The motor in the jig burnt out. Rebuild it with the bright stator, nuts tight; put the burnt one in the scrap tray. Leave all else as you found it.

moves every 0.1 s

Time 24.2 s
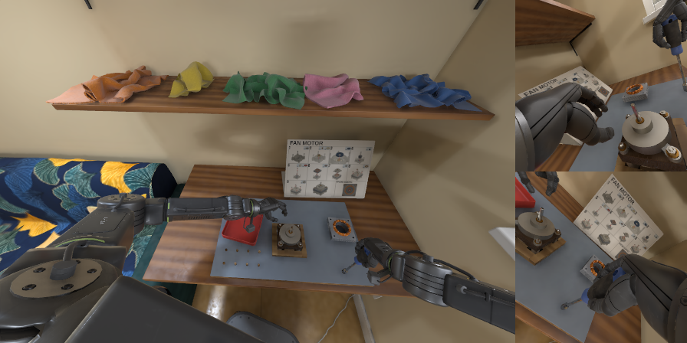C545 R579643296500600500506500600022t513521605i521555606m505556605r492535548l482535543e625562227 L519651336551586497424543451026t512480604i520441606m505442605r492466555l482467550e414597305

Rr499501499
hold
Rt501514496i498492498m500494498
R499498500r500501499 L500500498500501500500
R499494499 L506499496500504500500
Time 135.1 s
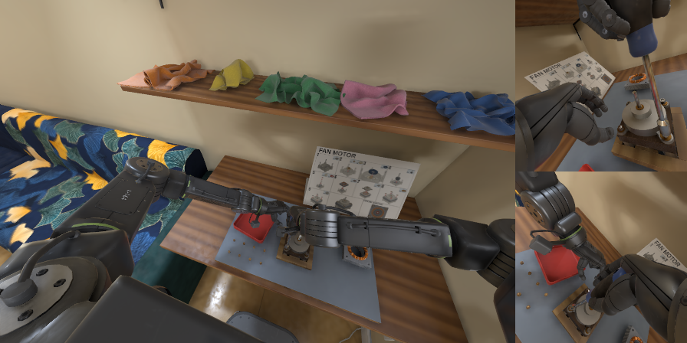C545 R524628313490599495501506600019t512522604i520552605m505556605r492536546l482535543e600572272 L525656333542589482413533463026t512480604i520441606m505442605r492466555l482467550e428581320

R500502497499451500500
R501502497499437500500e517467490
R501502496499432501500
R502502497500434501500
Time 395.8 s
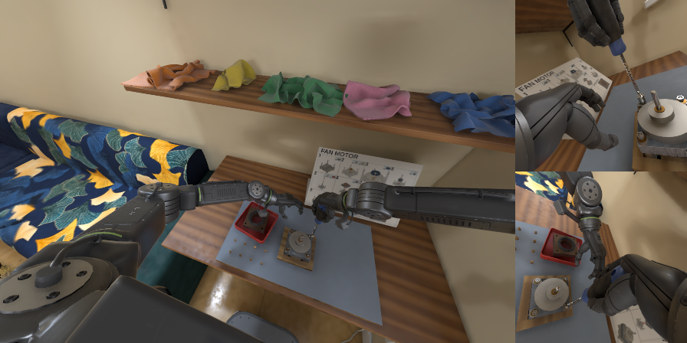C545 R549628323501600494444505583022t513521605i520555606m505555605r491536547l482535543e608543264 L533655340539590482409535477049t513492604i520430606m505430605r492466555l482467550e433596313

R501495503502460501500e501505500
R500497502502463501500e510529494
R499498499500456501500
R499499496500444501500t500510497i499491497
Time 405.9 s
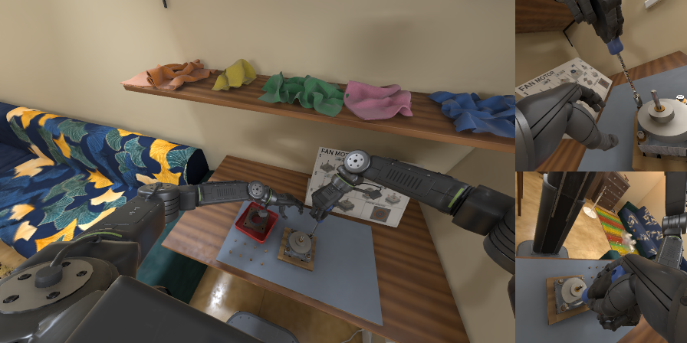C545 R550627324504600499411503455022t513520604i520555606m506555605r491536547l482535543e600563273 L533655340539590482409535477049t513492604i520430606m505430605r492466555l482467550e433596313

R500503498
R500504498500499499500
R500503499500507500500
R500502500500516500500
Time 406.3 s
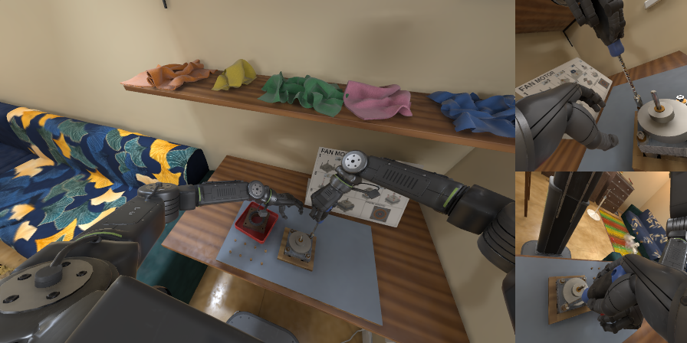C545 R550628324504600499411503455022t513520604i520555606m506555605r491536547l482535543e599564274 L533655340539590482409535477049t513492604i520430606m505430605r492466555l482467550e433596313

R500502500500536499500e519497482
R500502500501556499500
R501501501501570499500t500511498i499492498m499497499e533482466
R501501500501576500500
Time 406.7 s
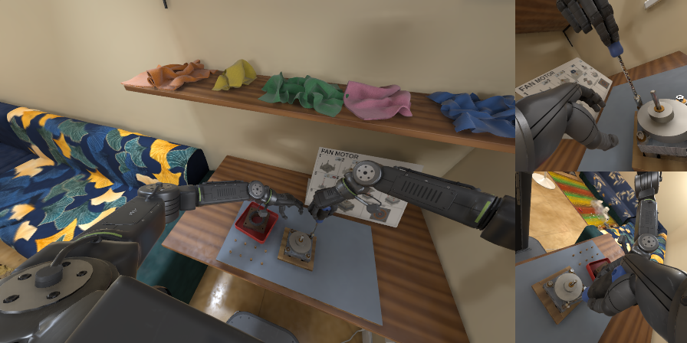C545 R550628325506600497401506513022t513521604i520556606m505555605r491536547l482535543e607561267 L533655340539590482409535477049t513492604i520430606m505430605r492466555l482467550e433596313

R501501500501571501500e517463480
R500501500502563502500e509467488
R499501499502556502500e507489491
R499502498501558501500e509524485
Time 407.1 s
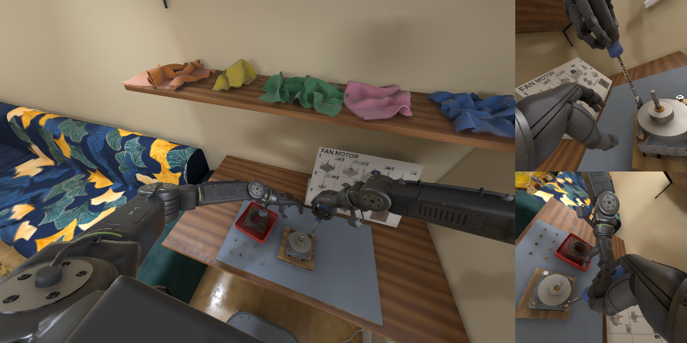C545 R550629325502600494433506574022t513522604i521556606m505555605r491536547l482535543e612552262 L533655341539590482409535477049t513492604i520430606m505430605r492466555l482467550e434597314

R500501499502565501500e506535491
R502501501503566501500
R502500502504559500500
R501498502503539500500
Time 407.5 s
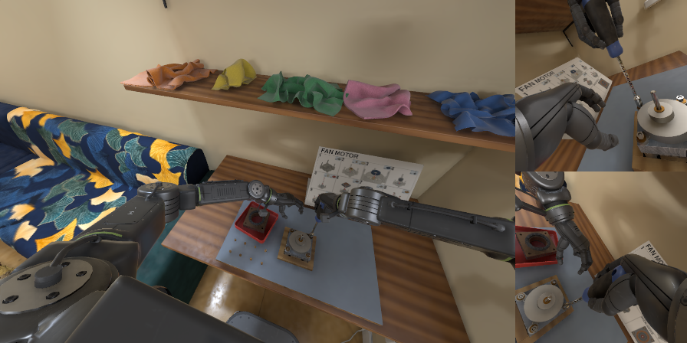C545 R550628325498600496495504600022t513521605i521556606m505555605r491536547l482535543e612561260 L533654341539590482409535477049t513492604i520430606m505430605r492466555l482467550e433596314

R500496501502517500500
R499495500501496500500
R499495499500482500500
R499496498499465500500e507484492
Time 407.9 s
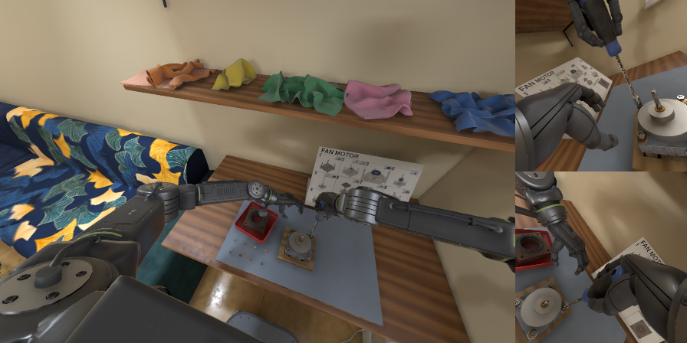C545 R550627325498600496492503600022t513521605i520555606m505555605r491536547l482535543e612562260 L533654340539590482409535477049t513492604i520430606m505430605r492466555l482467550e433596313

R499498497499450500500e505476495
R499498497500441500500
R500498499501439501500
R500497501501440501500
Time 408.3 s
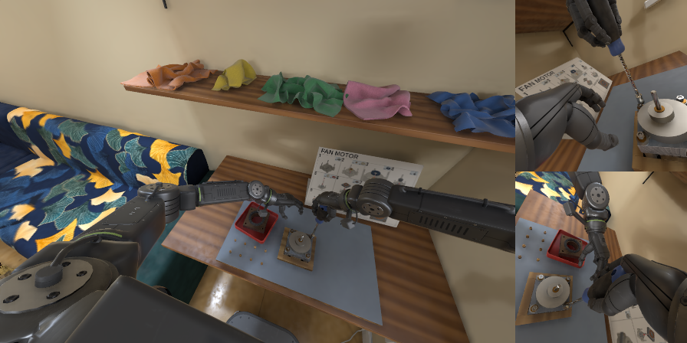C545 R550628324502600494434506575022t513521605i520555606m505555605r491536547l482535543e613555259 L533655340539590482409535477049t513492604i520430606m505430605r492466555l482467550e433596313

R499497501501436501500
R498497499500431502500
R497498497499426503500
R497498497499425503500e468518535
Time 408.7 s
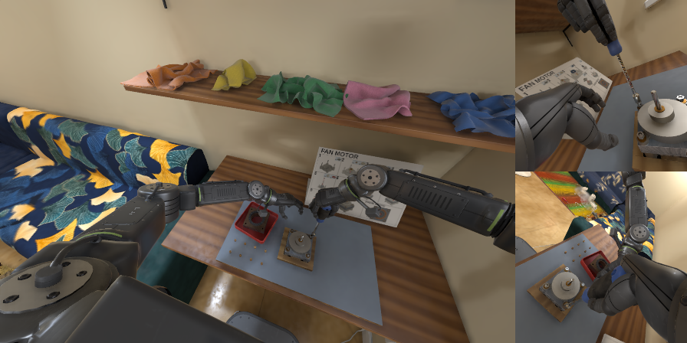C545 R550628324506600497401506509022t513521605i520555606m505555605r491536547l482535543e609561264 L533655340539590482409535477049t513492604i520430606m505430605r492466555l482467550e433596313

R497498497499434503500e465507537
R497498497499447502500e468496532
R498498498500466501500
R499498498
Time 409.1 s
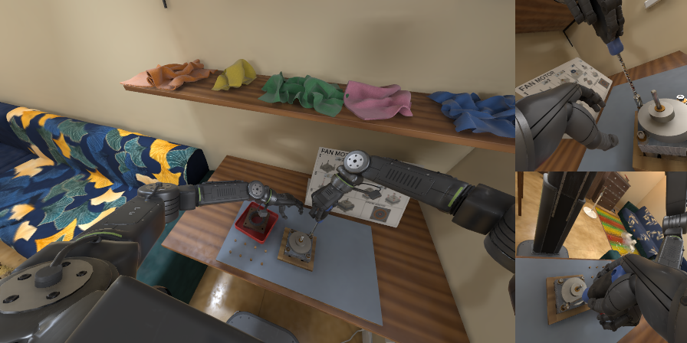C545 R550628324504600499411503454022t513521605i520555606m505555605r491536547l482535543e600562273 L533655340539590482409535477049t513492604i520430606m505430605r492466555l482467550e433596313

hold
R501498498500498499500
hold
hold
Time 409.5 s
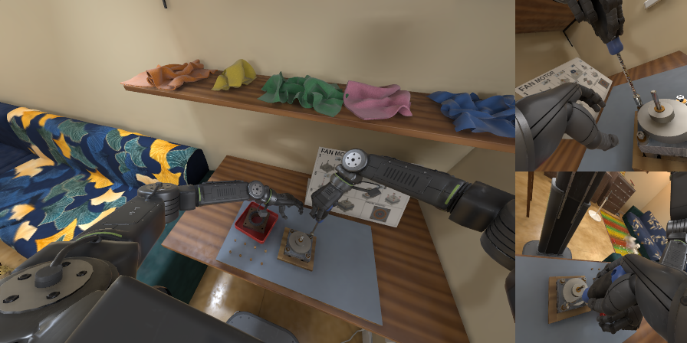C545 R550627324505600500413504452022t513521605i520555606m505555605r491536547l482535543e599562275 L533655340539590482409535477049t513492604i520430606m505430605r492466555l482467550e433596313

R500501498e498498502
R500502498500500499500e497495503
R500504498e496495504
R500504498500501499500e497497503
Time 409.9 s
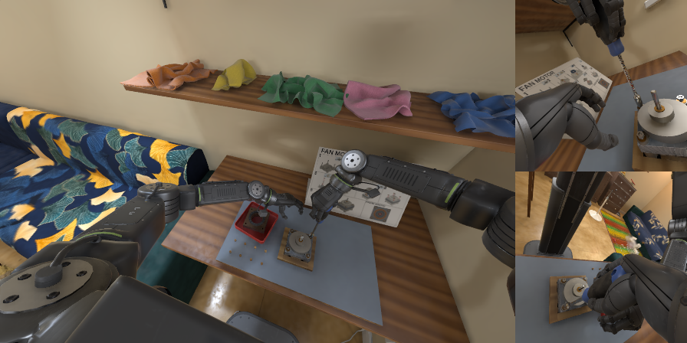C545 R550628323505600499413504452022t513521605i520555606m505555605r491536547l482535543e599560275 L533655340539590482409535477049t513492604i520430606m505430605r492466555l482467550e433596313

R500503498500508500500e502498499
R500502499500518500500
R500502499501538500500
R500502500501557500500
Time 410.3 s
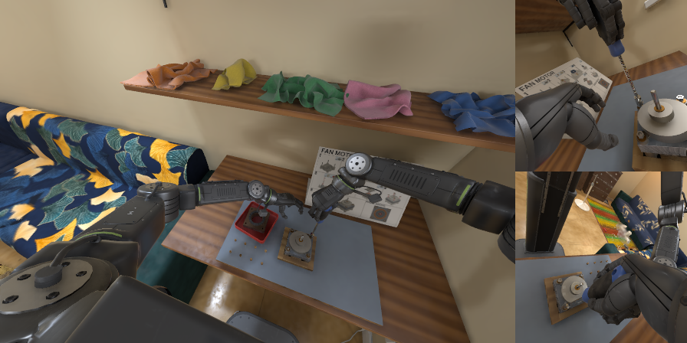C545 R550628324506600498403505475022t513521605i520555606m505555605r491536547l482535543e601559273 L533654340539590482409535477049t513492604i520430606m505430605r492466555l482467550e433596313

R501501500501571500500e532483468
R501501501501575501500
R501501500501566501500e509460487
R499501500501552502500
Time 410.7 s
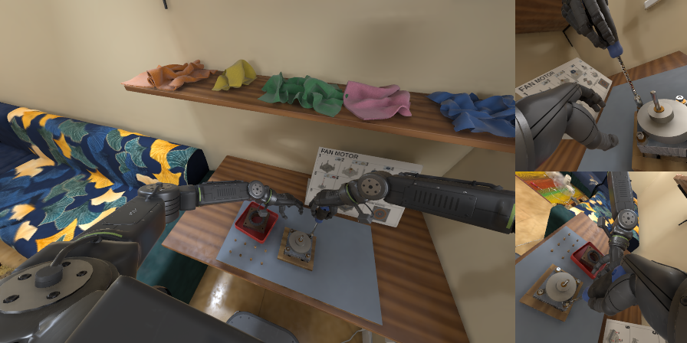C545 R550629325504600495414506550022t513522604i521556606m505556605r491536547l482535543e609551265 L533655341539590482409535477049t513492604i520430606m505430605r492466555l482467550e433597314

R500501499501542501500
R500501498500536501500e486465508
R499502496500539501500e504504496
R500502497500551500500e515538489
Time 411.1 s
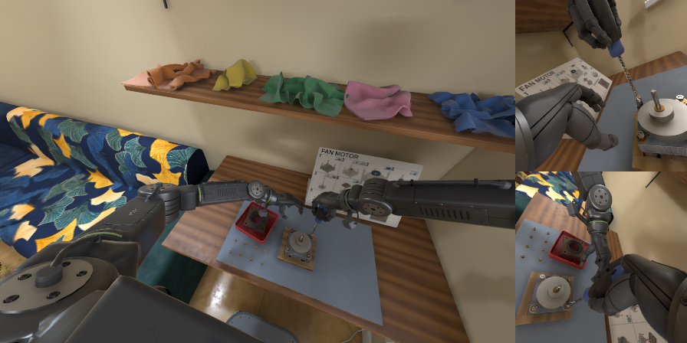C545 R550629324501600493442506581021t512522604i521556606m504556605r491536547l482535543e607540265 L533655340539590482409535477049t513492604i520430606m505430605r492466555l482467550e434597313

R502501500502561500500
R504500503503562500500
R503499503503549500500
R501497502502526500500
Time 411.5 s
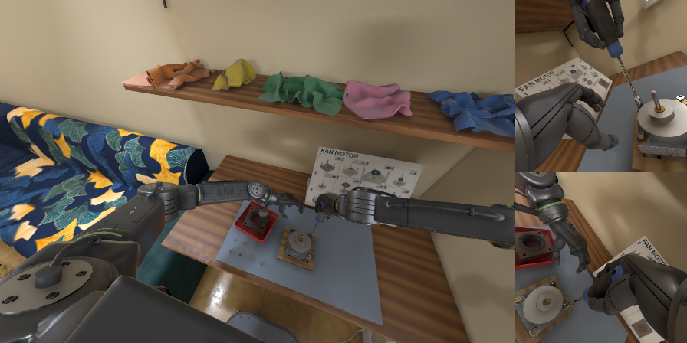C545 R550628325497600496500504600022t513522605i521556606m505555605r491536547l482535543e610553264 L533654340539590482409535477049t513492604i520430606m505430605r492466555l482467550e433596314

R499495500501504500500e498499502
R499495499500487500500e502491497
R499495498500473500500e504484494
R499498497499457499500
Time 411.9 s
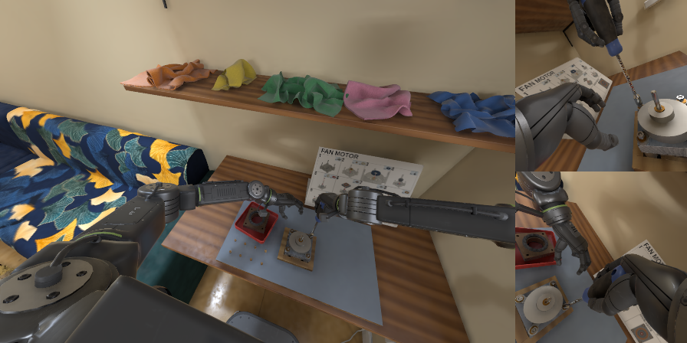C545 R550628324498600495485504599022t513521605i521556606m505555605r491536547l482535543e610552263 L533655340539590482409535477049t513492604i520430606m505430605r492466555l482467550e433596313

R499499496499446500500
R500498498500445500500
R500497501501451501500e493484506
R500496503502457501500
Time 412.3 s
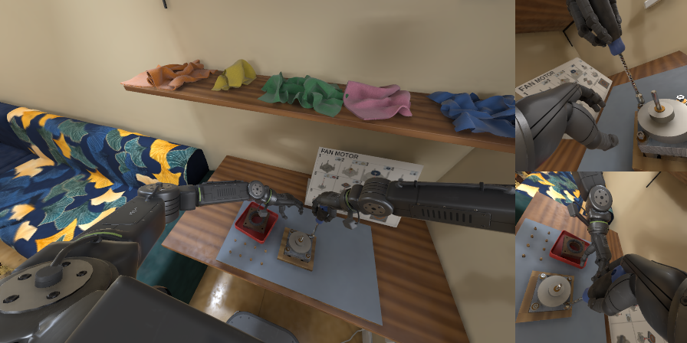C545 R550628324502600494433506574022t513521605i521556606m505555605r491536547l482535543e609543264 L533655340539590482409535477049t513492604i520430606m505430605r492466555l482467550e433597313

R499498501501455501500
R499498498500446501500
R500499497500436501500e493544511
R499498496499428502500
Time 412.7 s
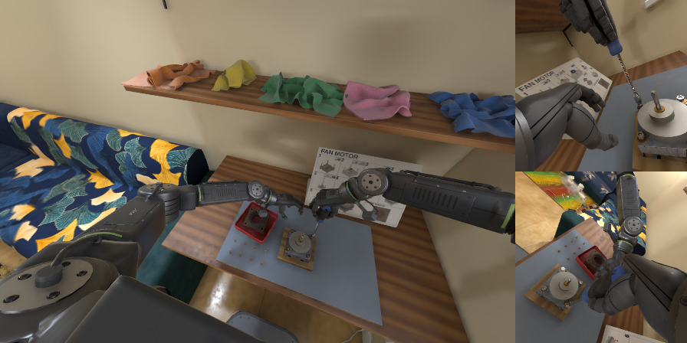C545 R550628324506600496403507523022t513521605i521556606m505555605r491536547l482535543e609554264 L533655340539590482409535477049t513492604i520430606m505430605r492466555l482467550e433597313

R498498497499428502500e470525532
R497498497499438502500
R498499498500453502500e472504527
R499499498500472501500
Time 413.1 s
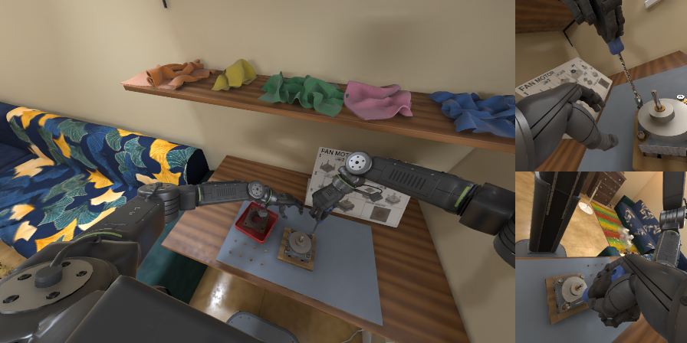C545 R550628323505600499409504458022t513521605i521556606m505555605r491536547l482535543e601560272 L533655340539590482409535477049t513492604i520430606m505430605r492466555l482467550e433596313

R500499498500486500500
R500499498500495499500
hold
hold
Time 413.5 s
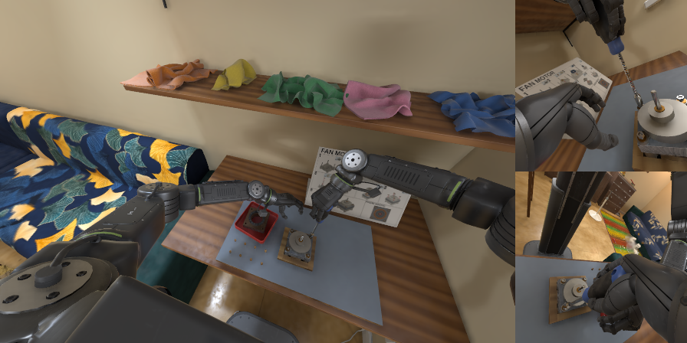C545 R550627323505600500413504452022t513521605i521556606m505555605r491536547l482535543e599559275 L533655340539590482409535477049t513492604i520430606m505430605r492466555l482467550e433596313

R500500500
R501502500
R501504500
R500504499500501499500
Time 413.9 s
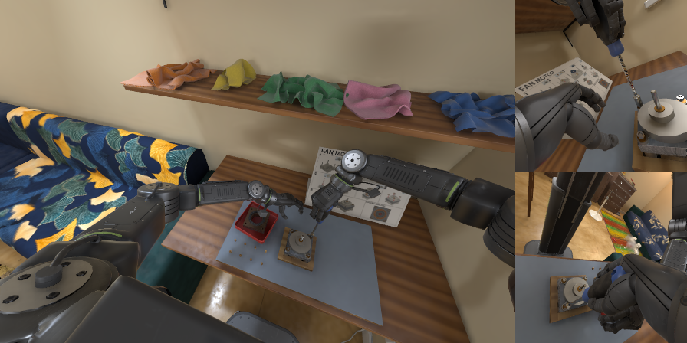C545 R550628324505600499413504452022t513521605i521556606m505555605r491536547l482535543e599560275 L533655340539590482409535477049t513492604i520430606m505430605r492466555l482467550e433596313

R499503499500508500500
R499501499500518500500
R500502499501538500500e521496481
R501502500501557499500
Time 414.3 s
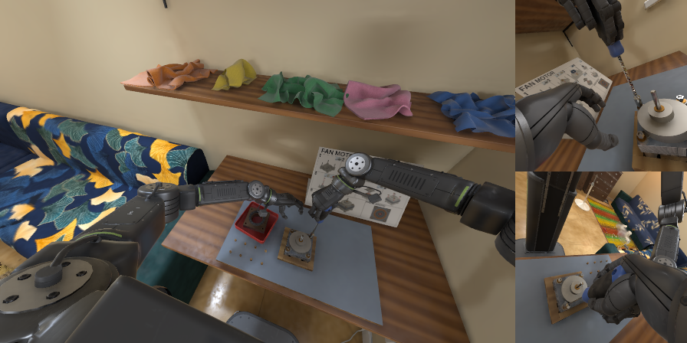C545 R550628324506600499403506475021t513521605i521555606m505555605r491536547l482535543e601560273 L533655340539590482409535477049t513492604i520430606m505430605r492466555l482467550e433596313

R501501500501571500500e530478470
R501501500501575501500i498490497m501497499
R500501500501564502500e510461486
R500501499501549502500
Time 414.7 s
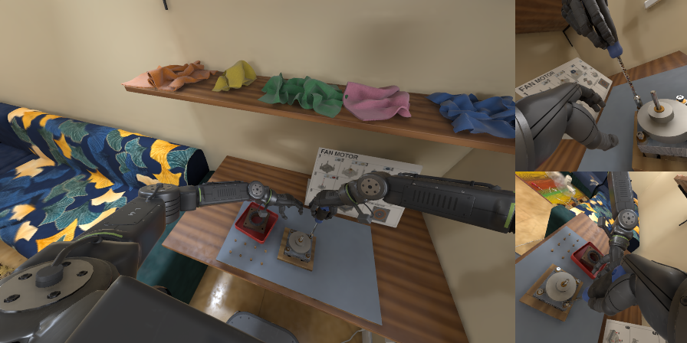C545 R550629325504600495413506549022t513522604i520556606m505556605r491536547l482535543e609551265 L533655341539590482409535477049t513492604i520430606m505430605r492466555l482467550e434597314

R499501499501537501500
R500501499501531500500e478455513
R500501498500529500500e483469510
R498502496499535501500e508512494
